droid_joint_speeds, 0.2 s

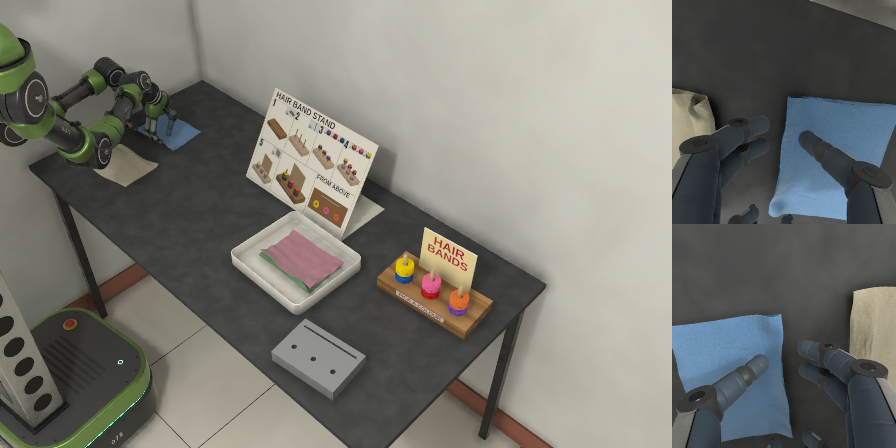R joints -28 30 65 -18 -61 -149, 641 42 831, -4 0 -100, -100 -1 4, 27, tips 0 -23 146, 12 21 147, -12 22 147. L joints -7 19 82 -8 -63 -168, 640 165 831, -4 0 -100, 100 7 -4, 28, tips 0 23 146, 12 -22 147, -12 -22 147. Torso joints 635. Base. Camera -522 -1558 2214, 58 44 -69, 60 -80 0

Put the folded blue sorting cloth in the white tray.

[0.04, 0.09, -0.29, 0.06, 0.09, 0.00, 0.78, 0.000, 0.000, 0.000, 0.000, 0.000, 0.000, 0.000, 0.000, 0.000, -0.02, 0.06, -0.23, -0.01, 0.07, 0.03, 0.78, 0.000, 0.000, 0.000, 0.000, 0.000, 0.000, 0.000, 0.000, 0.000, 0.000, 0.000, 0.000, 0.00]
